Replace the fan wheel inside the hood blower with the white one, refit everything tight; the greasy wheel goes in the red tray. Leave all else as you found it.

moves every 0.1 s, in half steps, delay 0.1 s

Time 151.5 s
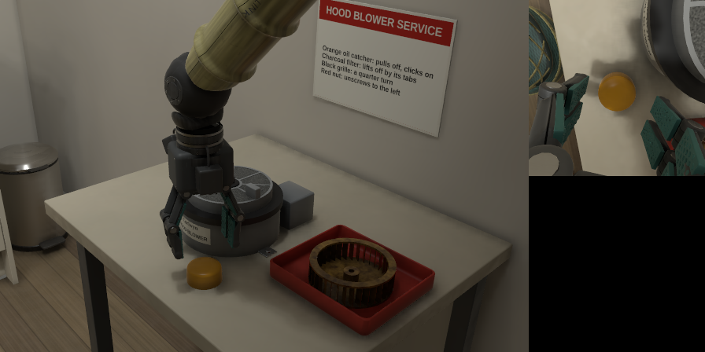C526 R481613430500600499592500538072e535469367

R498512499
R498512499
R500512500
R500512500
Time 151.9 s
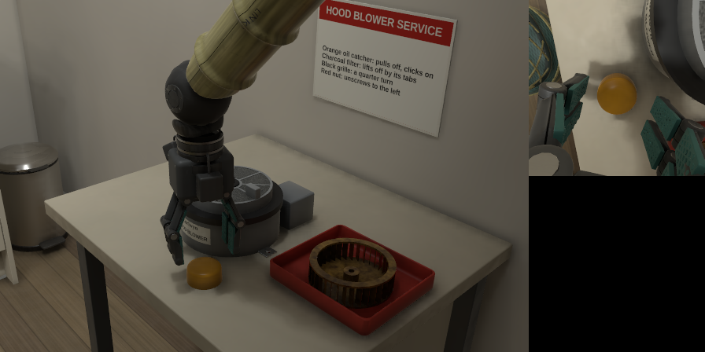C526 R481616430500600499592500538072e535470368

R500510500
R500510500
R499512502
R497512500
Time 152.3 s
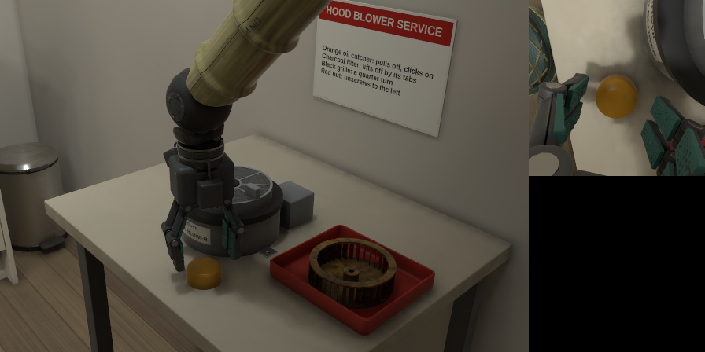C526 R481618430500600499592500538072e535472369

R498512499
R500510500
R500510500
R499510502
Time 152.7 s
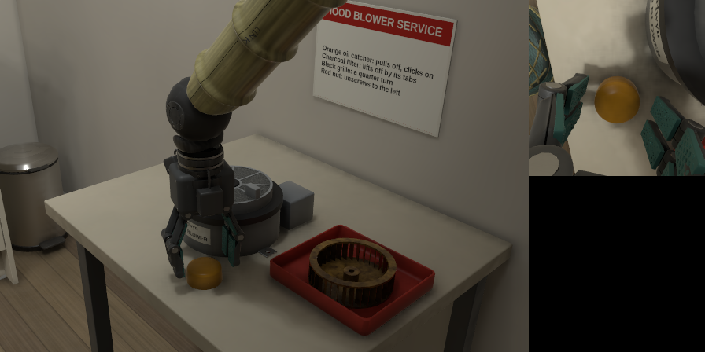C526 R481621430500600499592500538072e535474370

R499512502
R500512500
R498512499
R498512499
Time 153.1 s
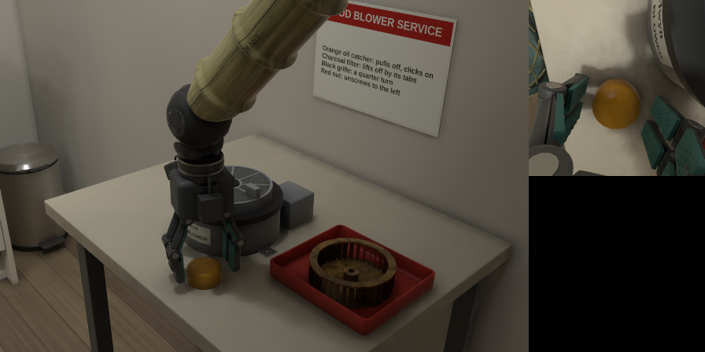C526 R481623430500600499592500538072e534476371

R500512500
R500510500500500500468
hold
hold
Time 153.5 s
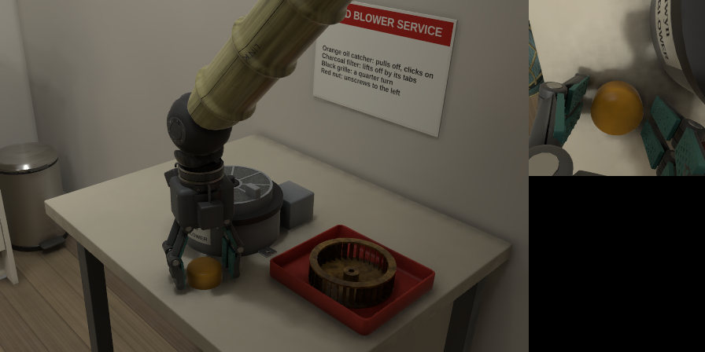C526 R481626430500600499592500538066e534478372

R500500500
hold
hold
R499468502
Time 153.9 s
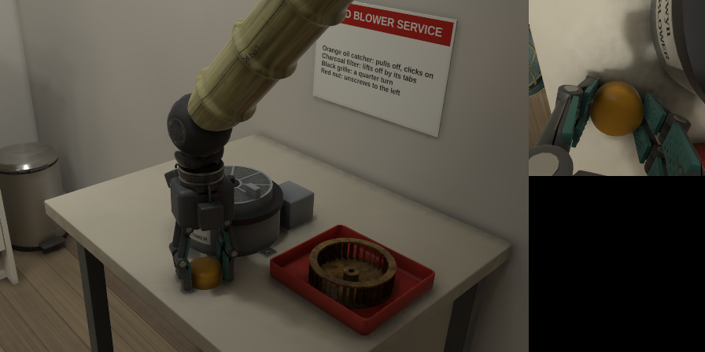C526 R481626430500600499592500538051e534478372

R499438502
R500420500
R499416502e507450464
R502422520500496500500e502454476
